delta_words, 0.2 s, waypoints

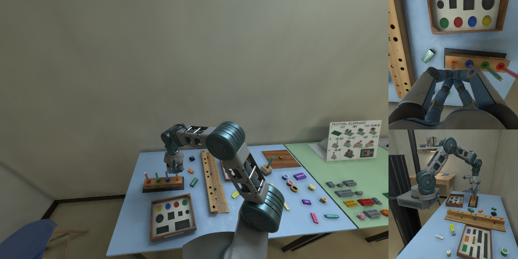R -108 656 460, 0 100 0, -82 0 58, 3, tips 0 -11 158, 11 0 158, 0 11 158, -11 0 158. Base. Camera 1569, 0 61 79, 100 0 0

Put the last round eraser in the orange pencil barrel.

R right 0 open 4t500497500i503500500m500503500r497500500 B500500500
